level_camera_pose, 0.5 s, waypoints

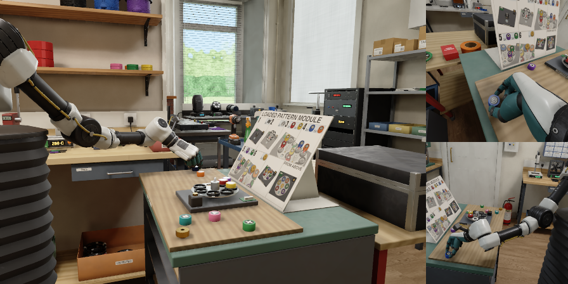R -72 284 1269, 24 86 45, 88 0 -47, 14, tips 15 25 124, 15 66 125, 7 43 70, -10 40 62, -21 40 56. Base. Camera 317, 0 14 99, 100 -1 0
R482571567524586545588500453014t500500500i500500500m500500500r500500500l500500500 B500500500

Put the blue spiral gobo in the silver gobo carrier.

R486563553524586545588500453000t501507498i502492498m500500494r500501496l500501496
